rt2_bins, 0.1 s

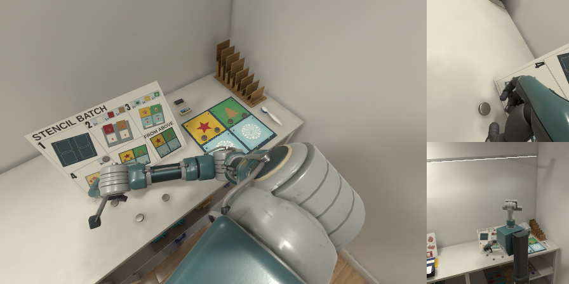R 479 54 44, 0 -2 -100, 85 52 -1, 26, tips 16 18 107, 16 75 108, 6 44 74, -10 40 66, -22 40 59. Base. Head -49 57. Camera 99 -55 673, 36 -41 -84, -76 -66 0

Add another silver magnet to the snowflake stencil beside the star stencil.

0 128 128 128 128 128 128 185 128 128 128 128 128 128 128 128 128 128 128 128 128 128 128 128 128 128 128 128
